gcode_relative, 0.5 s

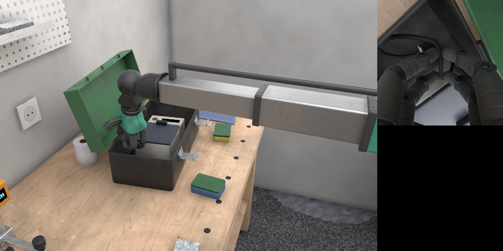R 159 959 109, 17 18 -97, 48 85 24, 2, tips 19 -8 148, 18 10 148, -18 11 148, -18 -8 149. Camera -626 476 691, 82 30 -49, 34 -94 -1

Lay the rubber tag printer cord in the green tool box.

G91 G1 X3.6 Y0.0 Z2.2 A0.3 B-2.7 C-4.5 S0.0
